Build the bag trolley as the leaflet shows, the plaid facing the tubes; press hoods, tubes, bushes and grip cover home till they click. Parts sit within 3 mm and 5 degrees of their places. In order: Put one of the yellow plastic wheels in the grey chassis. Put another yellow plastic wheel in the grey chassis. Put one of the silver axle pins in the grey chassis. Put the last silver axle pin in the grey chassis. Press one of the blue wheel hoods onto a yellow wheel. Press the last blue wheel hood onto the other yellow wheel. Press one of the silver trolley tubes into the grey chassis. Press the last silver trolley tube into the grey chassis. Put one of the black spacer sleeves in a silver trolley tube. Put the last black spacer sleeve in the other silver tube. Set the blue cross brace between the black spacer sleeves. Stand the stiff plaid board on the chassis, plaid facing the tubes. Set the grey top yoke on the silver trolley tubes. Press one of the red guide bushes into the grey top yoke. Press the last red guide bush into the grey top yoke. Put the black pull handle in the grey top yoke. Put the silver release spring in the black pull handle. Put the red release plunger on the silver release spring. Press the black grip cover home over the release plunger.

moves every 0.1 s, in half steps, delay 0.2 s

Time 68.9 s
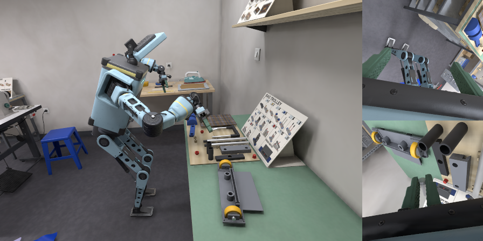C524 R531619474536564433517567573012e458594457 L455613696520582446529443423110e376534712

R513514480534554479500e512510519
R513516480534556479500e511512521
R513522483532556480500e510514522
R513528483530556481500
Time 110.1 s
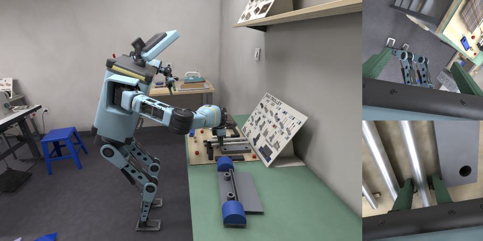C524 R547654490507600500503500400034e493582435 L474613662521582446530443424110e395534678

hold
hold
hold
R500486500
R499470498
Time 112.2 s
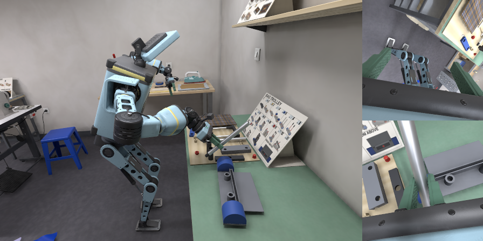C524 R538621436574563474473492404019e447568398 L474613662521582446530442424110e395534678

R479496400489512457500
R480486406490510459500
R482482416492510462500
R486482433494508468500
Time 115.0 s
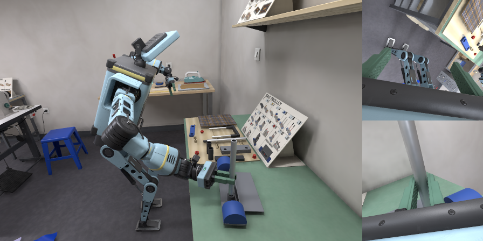C524 R540625386590494456456500410019e440572396 L474613662521582446530443424110e395534677

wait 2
R500506500
R499502498
R499498498
R500494500
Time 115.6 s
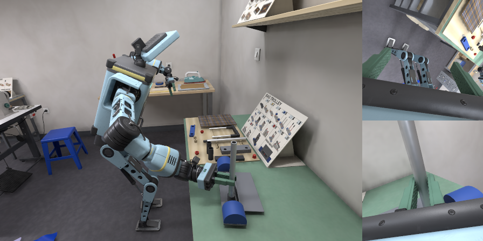C524 R540626387590493456456499410019e441574397 L474613662521582446530443424110e395534678

hold
R500494500500500500500
hold
hold
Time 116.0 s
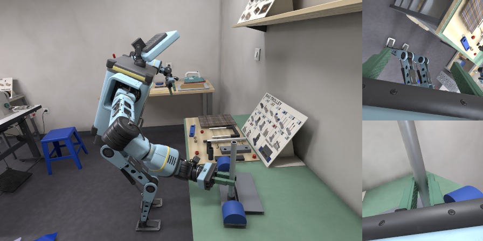C524 R540626387590494456456499410019e441573397 L474613662521582446530443424110e395534677

hold
hold
hold
hold
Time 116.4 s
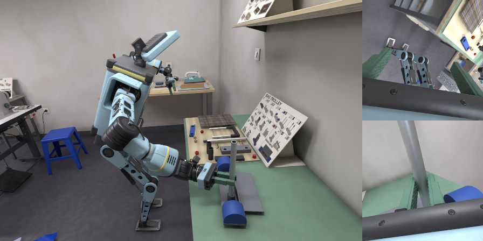C524 R540626387590494457457499410019e441573396 L474613662521582446530443424110e395534677

hold
hold
R500500500
R500504500502500499514
R500504500
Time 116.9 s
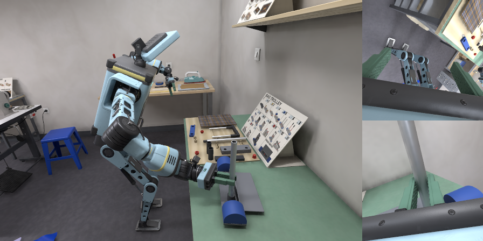C524 R540626386590494457457499410019e441573396 L474613662521582446530443424110e395534677

hold
R498504501
hold
hold
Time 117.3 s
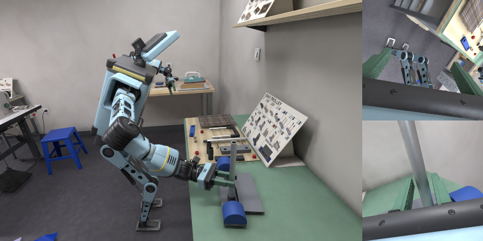C524 R540626386590493457457499410033e441573397 L474613662521582446530443424110e395534677

hold
R487502506
R475502513
R465502527500498504500
R462502545502498511500
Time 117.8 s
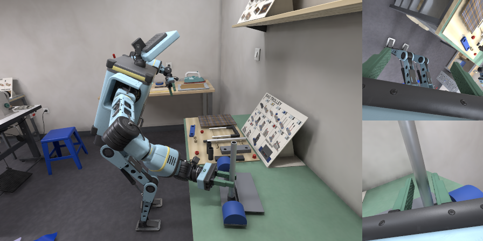C524 R539627387590494457457500410033e440573396 L474613662521582446530443424110e395534677

R468500568504496521500
R481496586507494529500
R493498597507492533500
R500502604508490538500
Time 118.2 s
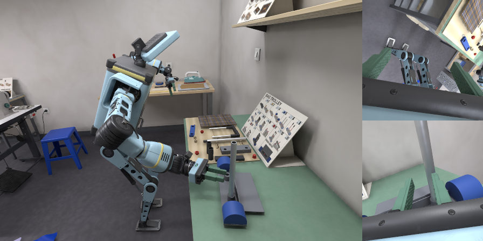C524 R532627397591503458458497409033e435570395 L474613662521582446530443424110e395534677

R507504604508490538500
R512510604509490540500
R516514604510490541500
R520516601510490541500e567512516
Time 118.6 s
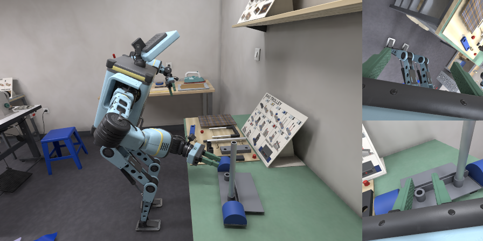C524 R531627419589529465465492406033e435569395 L474613662521582446530443424110e395534677

R523518599510490541500e582508524
R526520600508490542500e590506530
R523524599508490542500
R521524600510490541500
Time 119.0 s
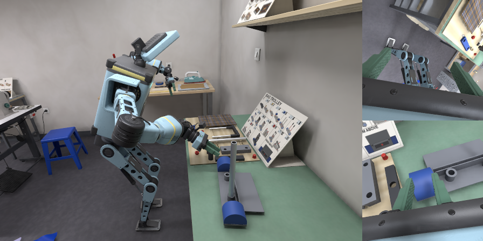C524 R536630442578557474475490404033e450572399 L474613662521582447530443424110e395534678

R520524599510490541500
R517522598510490541500
R516520599510490541500
R513522603508490542500e583496575
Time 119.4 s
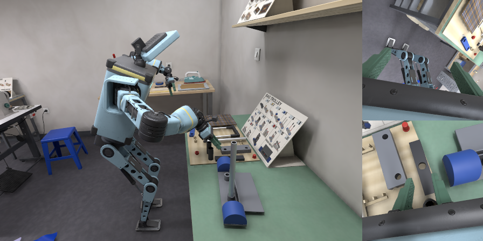C524 R541636463557580484486491401033e470573409 L474613662521582447530443424110e395534678

R510520601509492540500e575500580
R507516600509492540500
R505512587508492535500
R503510572507492529500
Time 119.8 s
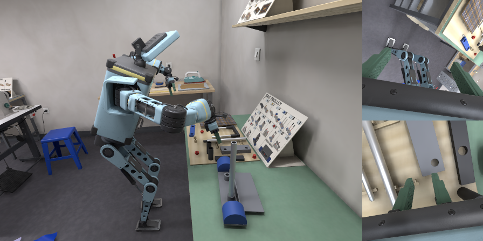C524 R544640485531595493496494400033e488574425 L474613662521582446530443424110e395534678

R502506551506494520500
R502504532503498512500
hold
R499500503
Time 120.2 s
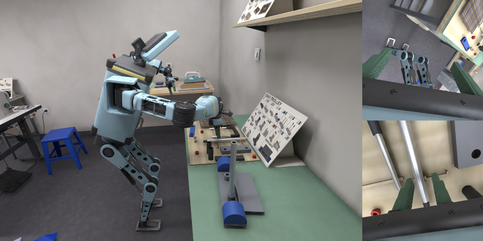C524 R545642501509600499502499400033e497576439 L474613662521582446530443424110e395534678

hold
hold
hold
hold
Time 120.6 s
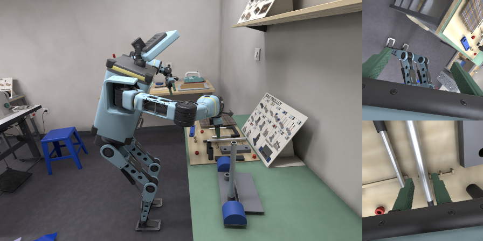C524 R545643503507600500502500400033e498576441 L474613662521582446530443424110e395534678

R502500499
R503500498
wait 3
R503510501
R504524500
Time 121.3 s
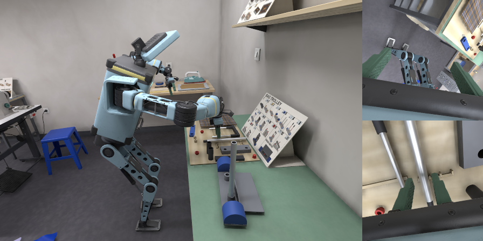C524 R546643503507600500502500400033e498576441 L474613662521582446530443424110e395534678

R506538498501498502500
R509544499
R506538498
R502528499
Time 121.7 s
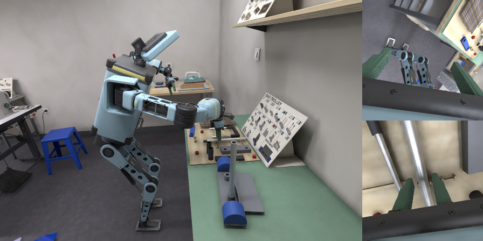C524 R547649502507600500503500400033e498579442 L474613662521582446530443424110e395534678

R500514500
hold
hold
R500500500500500500467
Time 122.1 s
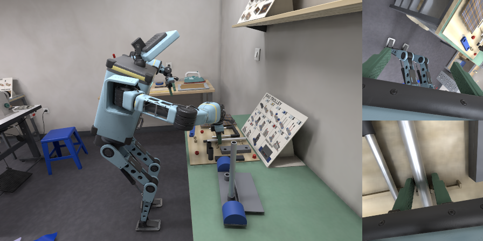C524 R547654502507600500503500400033e498582443 L474613662521582446530443424110e395534678

hold
hold
hold
hold
hold
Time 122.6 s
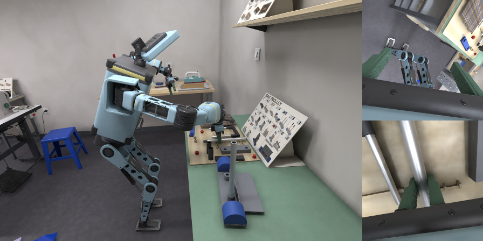C524 R547654502507600500503500400019e498582443 L474613662521582446530443424110e395534678

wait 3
R499500503
hold
R500500500
hold
R500498500
R500486500e503486498
R500472500
R499458491500502496500
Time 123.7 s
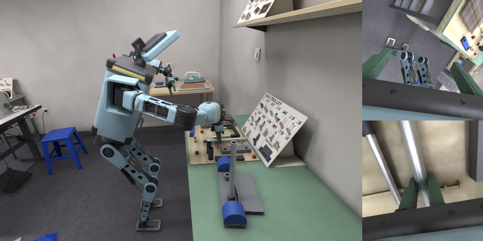C524 R547654503506600500503500400019e498582443 L474613662521582446530443424110e395534678

R496448479499504491500
R493440459496504483500
R491434442495506477500
R487434428493510471500
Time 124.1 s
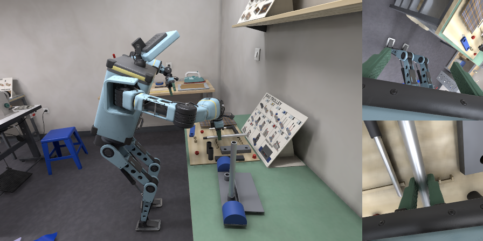C524 R547645501510600500501500400019e497577440 L474613662521582446530443424110e395534678

R485436417493510467500
R485444410492510465500
R485452405491512463500e429478426
R485462405491512460500e423484431
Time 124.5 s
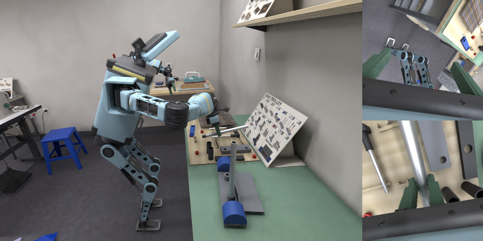C524 R544631485531595494495496400019e488570424 L474613662521582446530442424110e395534678

R485470403491512460500
R483478399491512460500
R483484399491512460500
R483488399490512459500
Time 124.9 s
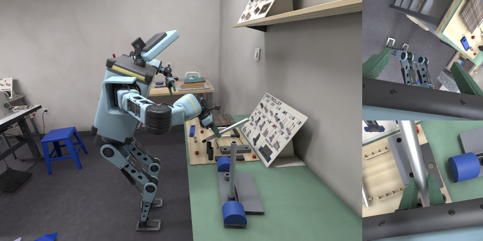C524 R541622464556581484484492402019e470567408 L474613662521582446530442424110e395534678

R483490399490512459500
R482492400492512458500
R480494399492512458500
R478494402490512459500
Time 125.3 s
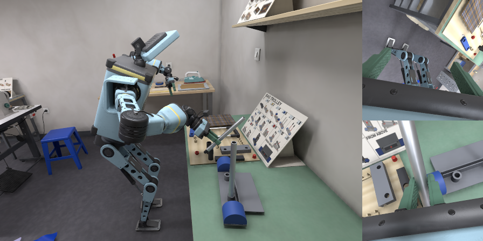C524 R537619443576559473472492404019e449568398 L474613662521582446530442424110e395534678

R478496402490512459500
R481498415492510465500
R483500433493508471500
R489498453496506479500
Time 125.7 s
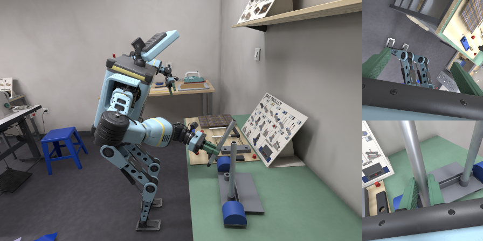C524 R532618421587531463462497408019e433566395 L474613662521582446530442424110e395534678

R492500469496504486500
R496500486
hold
hold
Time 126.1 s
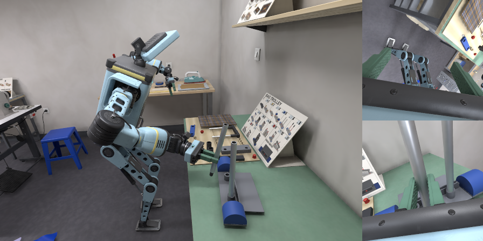C524 R529618409589515458457500410019e430566394 L474613662521582446530443424110e395534678

hold
R509498504500500496500
R520498509497500492500
R531498516494502490500
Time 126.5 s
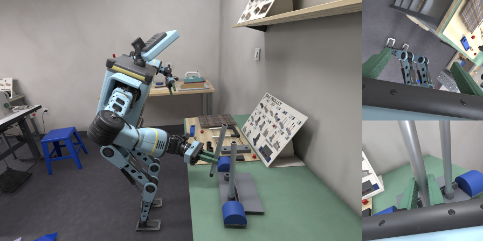C524 R529618409589514458457500410019e430566394 L474613662521582446530443424110e395534678

R543498523493502485500
R547496525492500484500
R547496525492500484500e560526516
R533496519494500487500e550516515
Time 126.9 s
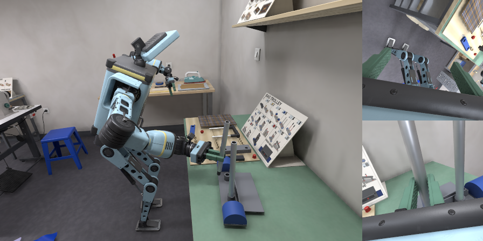C524 R537617413590504457457500410019e438570396 L474613662521582446530443424110e395534678

R523498514495500492500
R510508505
R501516502
R498520501
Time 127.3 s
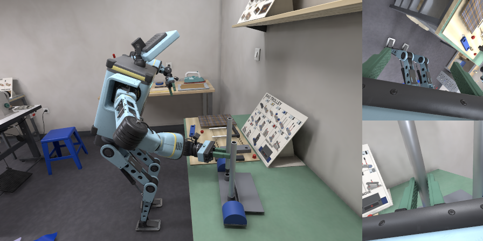C524 R543617416590494457457499410019e448574399 L474613662521582446530443424110e395534678

R500524500
R500528500
R500530500
R500528500
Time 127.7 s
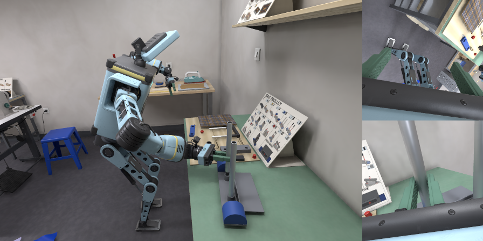C524 R543622416590494457457499410019e450576400 L474613662521582446530443424110e395534678

R500522500
R500512500
hold
R500510500501500502500
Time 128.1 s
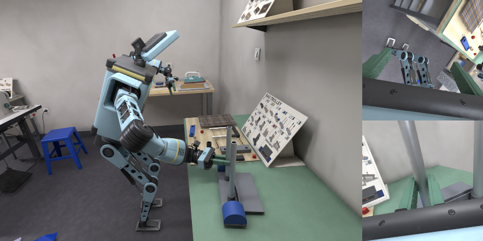C524 R543626416590493457456499410019e452579401 L474613662521582446530443424110e395534678

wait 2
R500506500
R500502500
R500498500
R500494500
hold
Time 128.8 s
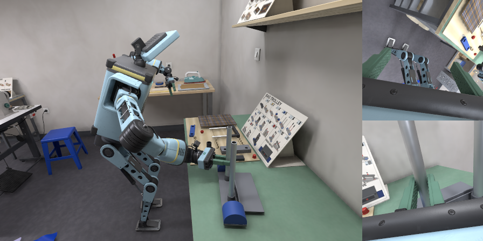C524 R543626416590493456456499410019e452579401 L474613662521582446530443424110e395534678

hold
hold
hold
hold
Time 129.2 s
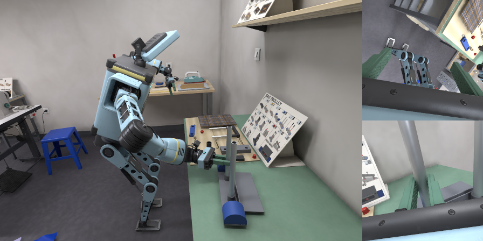C524 R543626416590494457456499410019e452579401 L474613662521582446530443424110e395534678

hold
hold
hold
hold
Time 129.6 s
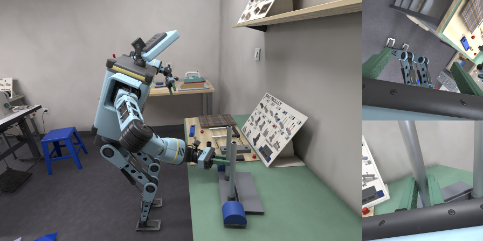C524 R543626416590494456456500410019e452578401 L474613662521582446530443424110e395534678

R500500500
R500504500499500498515
R498504501499500498514
R498504501
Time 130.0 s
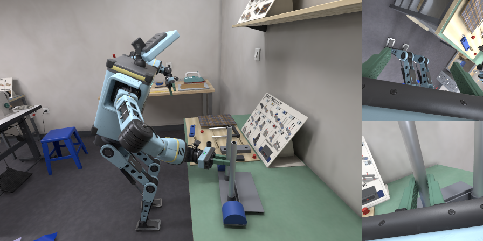C524 R543626416590494456456500410019e452579401 L474613662521582446530443424110e395534678

hold
hold
hold
R489502505
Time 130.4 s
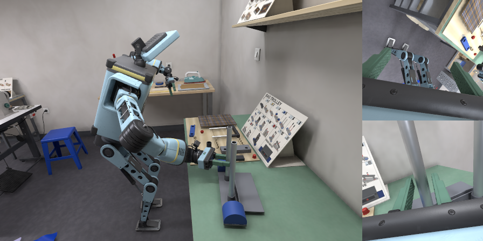C524 R543626416590493456456500410033e452579401 L474613662521582446530443424110e395534678

R477504512501500502500
R464504525502500503500
R459502540502500506500
R468500561506498513500
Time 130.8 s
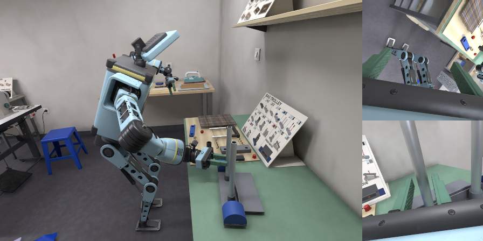C524 R540627418590494456456500410033e451579401 L474613662521582446530443424110e395534678

R478498581510498520500e519500507
R482494594511498524500e532504513
R482490602512498526511e541510519
R478492607513498527500e552514526
